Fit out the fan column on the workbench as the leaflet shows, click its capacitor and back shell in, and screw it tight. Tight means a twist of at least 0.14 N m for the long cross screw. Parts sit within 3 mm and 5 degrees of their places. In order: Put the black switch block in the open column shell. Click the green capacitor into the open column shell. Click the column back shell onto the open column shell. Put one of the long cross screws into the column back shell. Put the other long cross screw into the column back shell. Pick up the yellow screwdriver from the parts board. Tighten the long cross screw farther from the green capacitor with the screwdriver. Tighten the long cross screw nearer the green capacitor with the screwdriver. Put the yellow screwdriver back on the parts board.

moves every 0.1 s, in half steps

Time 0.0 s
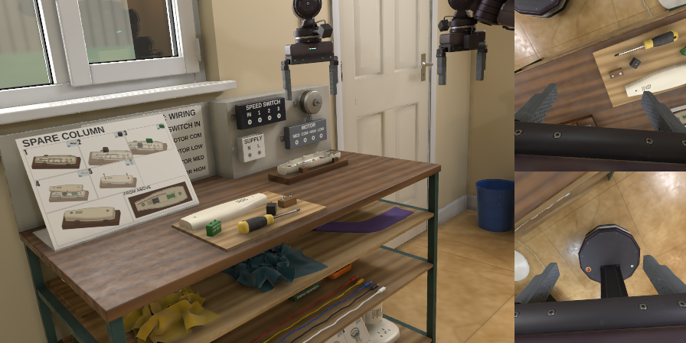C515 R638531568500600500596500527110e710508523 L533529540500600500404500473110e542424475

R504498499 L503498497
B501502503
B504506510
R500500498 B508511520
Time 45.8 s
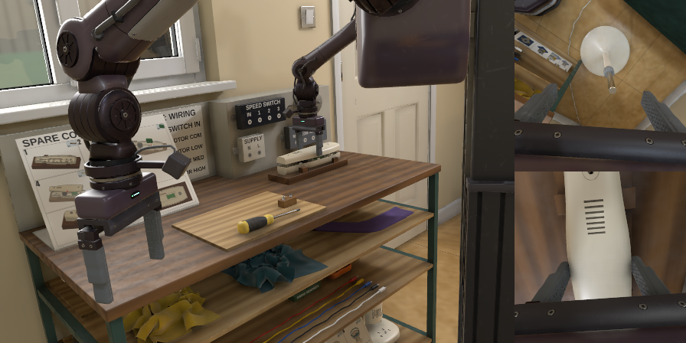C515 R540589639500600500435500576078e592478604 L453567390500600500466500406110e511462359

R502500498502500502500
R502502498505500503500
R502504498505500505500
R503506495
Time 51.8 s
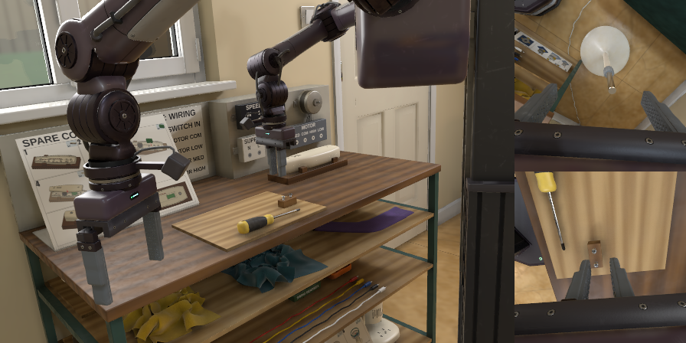C515 R508582549500600500436500577024e557483598 L453568390500600500466500406110e511462359

R505536493e488516492
R504522501
R502506502
hold
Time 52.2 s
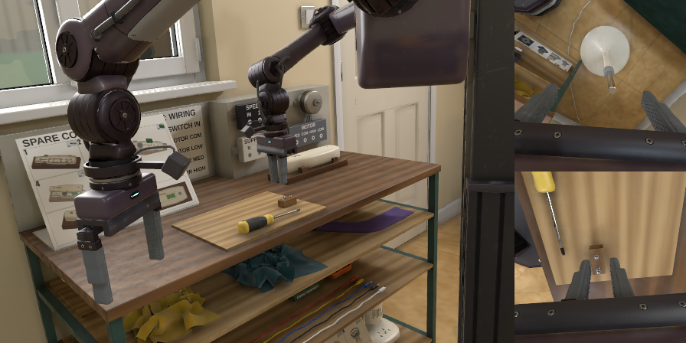C515 R509586549500600500436500577024e555485597 L453568390500600500466500406110e511462359

R500498502500500502500
hold
hold
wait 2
R504500501
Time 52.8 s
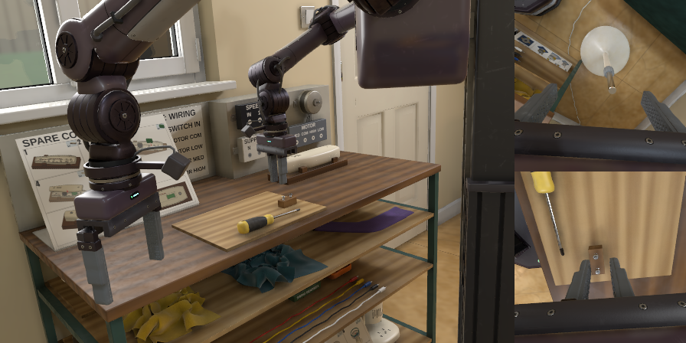C515 R508586549499600500436500577024e556485597 L453568390500600500466500406110e511462359

R505500503
hold
hold
hold
R508520498500498500500
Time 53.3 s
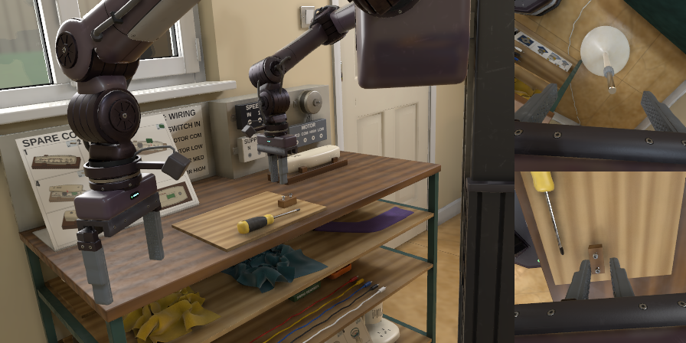C515 R509586549499600500436500577024e556485597 L453568390500600500466500406110e511462359

R514540497
R512548497500498498500
R508544498
R506526499
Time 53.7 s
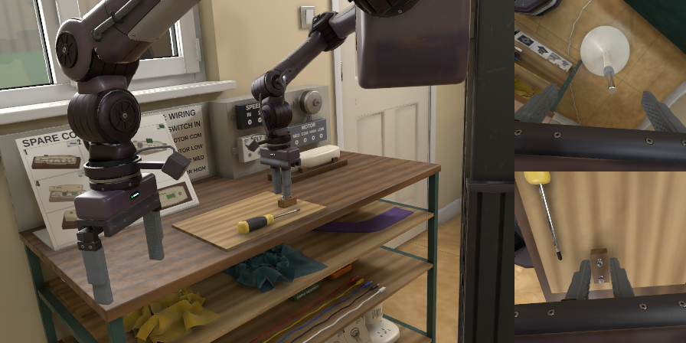C515 R511596548501600500435500576024e555490596 L453568390500600500466500406110e511462359

hold
R502500502
R502500502500500502476
hold
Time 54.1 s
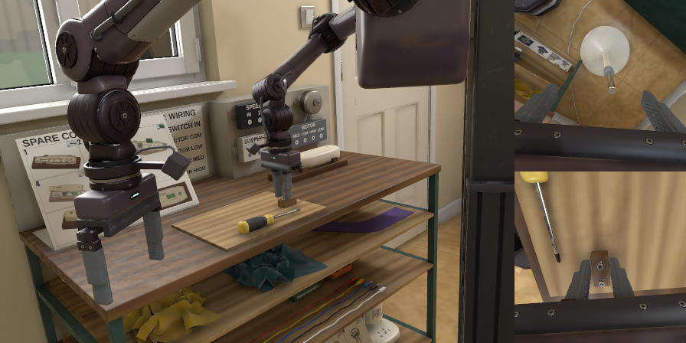C515 R511597548500600500435500576024e555490596 L453568390500600500466500406110e511462359

hold
hold
hold
hold
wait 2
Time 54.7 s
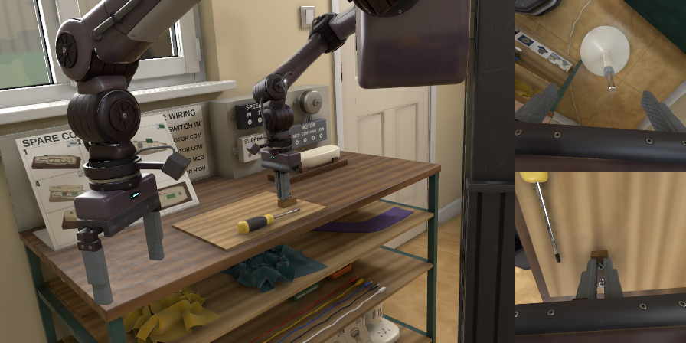C515 R511597548500600500435500576008e555490596 L453568390500600500466500406110e511462359

R502482502
R502464502
R501458506
R502456516e508474508
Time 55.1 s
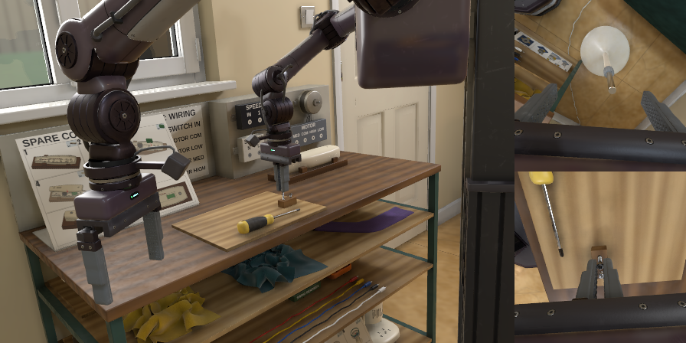C515 R511591549500600500435500576008e556488597 L453568390500600500466500406110e511462359

R502452538e524468515
R504448565e541466520
R506446585
R507444597
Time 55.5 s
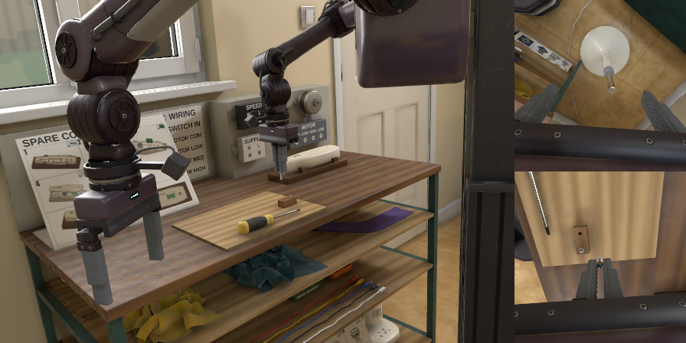C515 R511579562500600500435500576008e566480602 L453568390500600500466500406110e511462359

R509450605
R512456608
R512464610
R514472610
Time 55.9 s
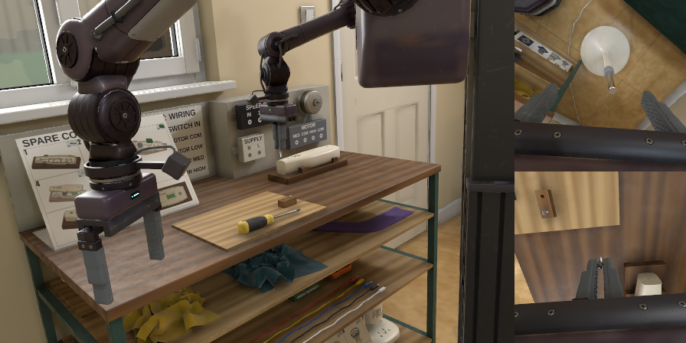C515 R513569586500600500435500576008e580476604 L453568390500600500466500406110e511462359

R517480613500502500500
R521488614
R525502611e513494501
R522516602e498496502
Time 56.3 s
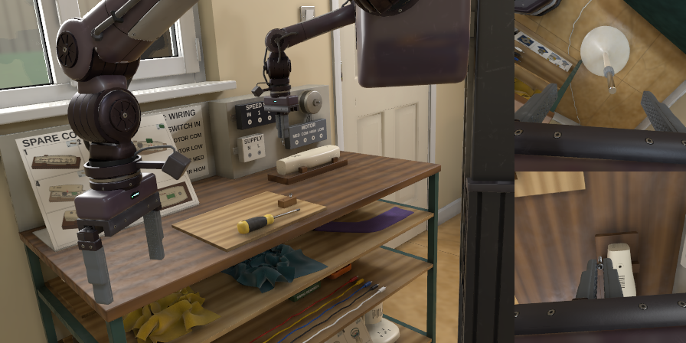C515 R517567611500600499436501576008e586474605 L453567390500600500466500406110e511462359

R517530578
R513540550
R507542523
R505536503
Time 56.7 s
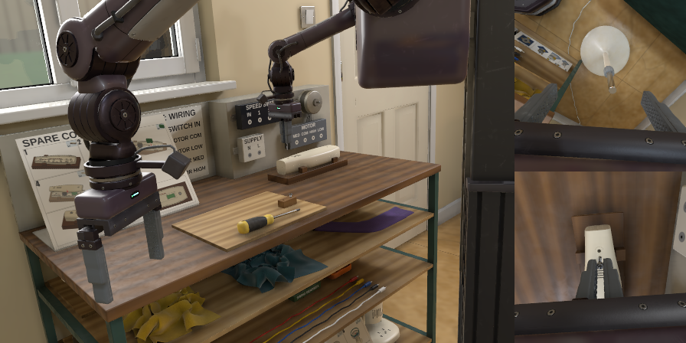C515 R519575624500600499435500576008e585476605 L453567390500600500466500406110e511462359

R503520497
hold
hold
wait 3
R502498498
